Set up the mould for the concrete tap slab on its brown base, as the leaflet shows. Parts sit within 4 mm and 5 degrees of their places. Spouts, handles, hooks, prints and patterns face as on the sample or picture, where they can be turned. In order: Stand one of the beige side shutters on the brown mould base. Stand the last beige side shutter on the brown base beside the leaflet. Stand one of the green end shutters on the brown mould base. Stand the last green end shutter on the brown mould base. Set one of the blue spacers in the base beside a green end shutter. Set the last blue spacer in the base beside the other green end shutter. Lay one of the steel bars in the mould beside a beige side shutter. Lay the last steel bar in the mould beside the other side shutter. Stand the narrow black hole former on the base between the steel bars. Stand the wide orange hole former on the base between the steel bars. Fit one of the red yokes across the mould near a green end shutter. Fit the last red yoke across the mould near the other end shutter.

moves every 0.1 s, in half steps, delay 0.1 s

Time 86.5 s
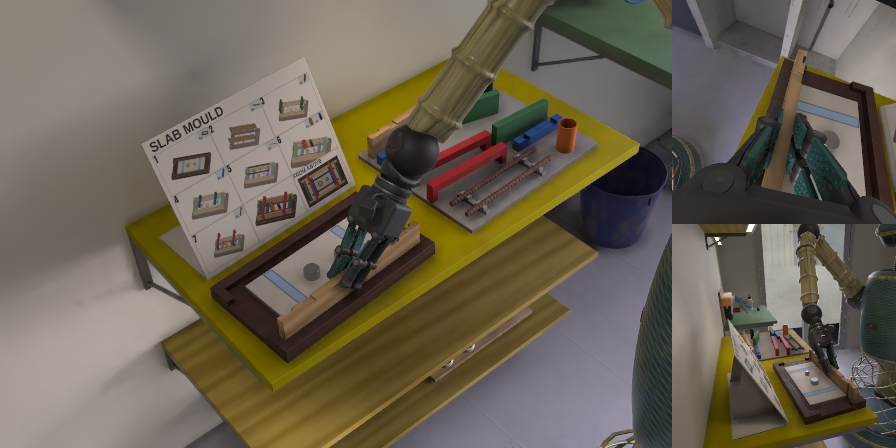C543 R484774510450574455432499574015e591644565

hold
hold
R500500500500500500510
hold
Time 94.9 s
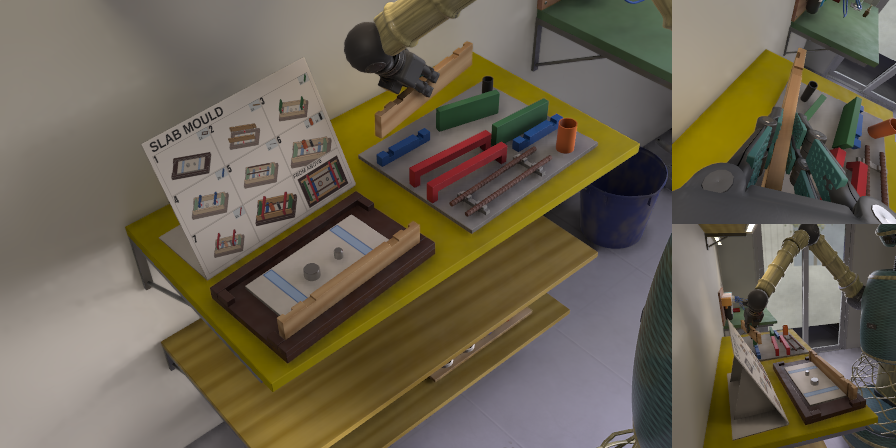C543 R524751619542569558581499442015e596638562

R506458439500462500500
R506468439498462499500
R504476440498460499500
R500482442499460502500
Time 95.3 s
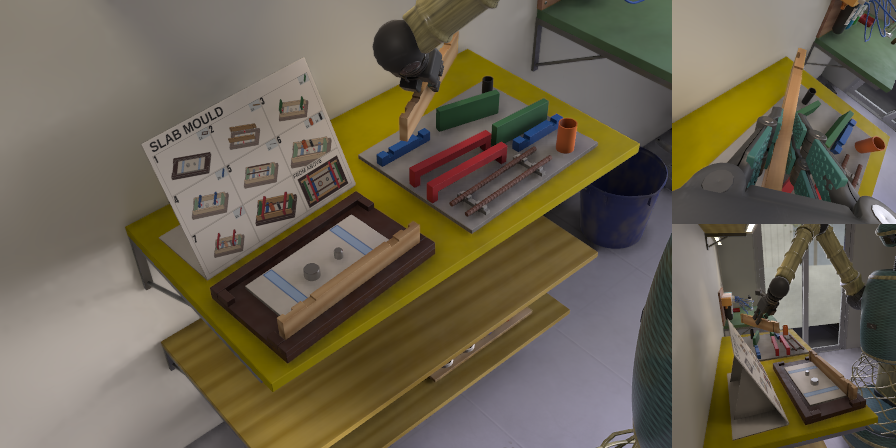C543 R526742605523569568595499469015e609627554

R498486445499462502500
R498488445500462500500
R495492445500462500500
R492494448499460502500e539484492
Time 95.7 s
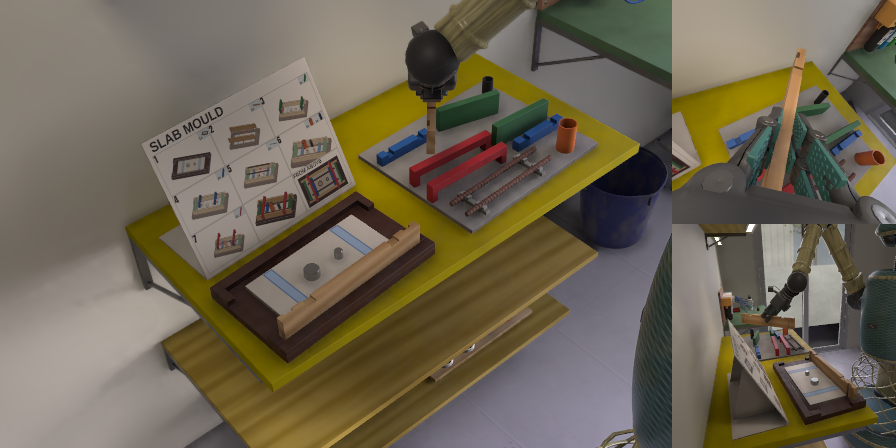C543 R526740593501569572600499499015e618622551

R491498450497460500500
R490500451498460499500
R487500451500460500500
R485502453500462500500
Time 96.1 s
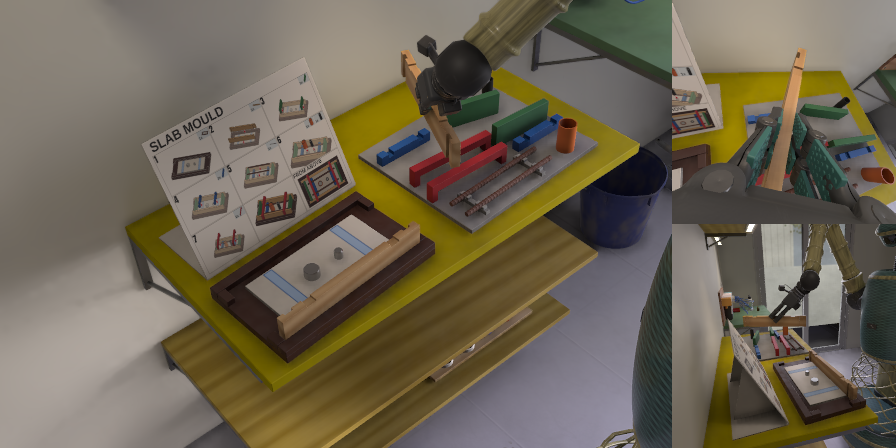C543 R523740582480570568596499530015e626619551

R483502456500462500500
R480504456499460502500
R479504458499460502500
R476502461500460500500
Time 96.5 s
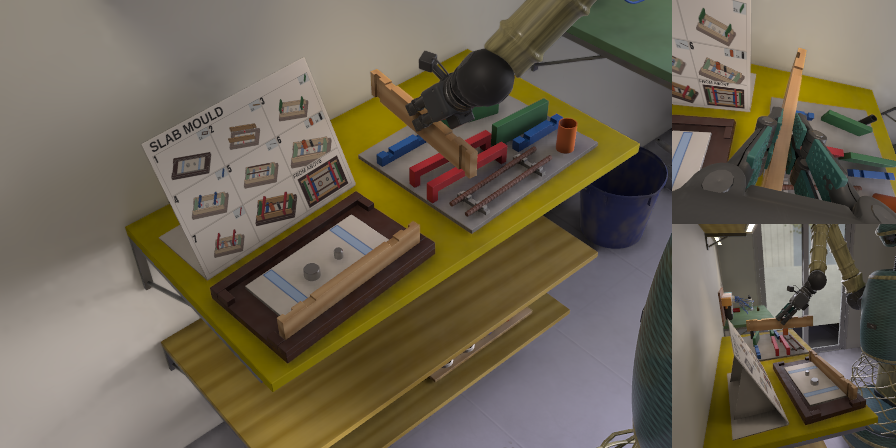C543 R519741572460570559582499557015e631620555

R473502461500460500500
R472504462500460500500
R471504464499460502500
R466504465499460502500
